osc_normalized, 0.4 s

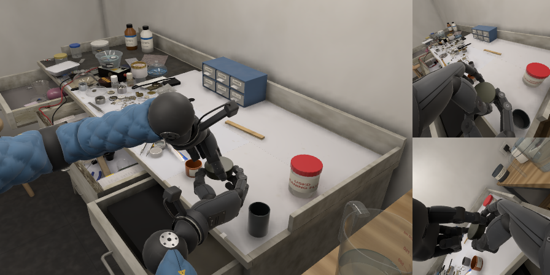R 580 245 117, 54 84 0, 84 -53 -13, 47, tips 16 15 123, 27 83 125, 6 73 123, -15 74 121. L 583 255 136, 36 -22 -91, -42 -91 5, 35, tips 17 -10 124, 27 -80 125, 6 -44 64, -13 -42 57. Camera 207 -216 567, 51 68 -52, 80 -60 -1

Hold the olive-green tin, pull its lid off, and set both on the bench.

[0.000, 0.000, 0.000, 0.000, 0.000, 0.000, 0.34, 0.000, 0.000, 0.000, 0.000, 0.000, 0.000, 0.000, 0.000, 0.000, 0.000, 0.000, 0.000, 0.002, 0.004, 0.077, 0.000, 0.000, 0.000, 0.58, 0.000, 0.000, 0.000, 0.000, 0.000, 0.000, 0.000, 0.000, 0.000, 0.000, 0.000, 0.000]
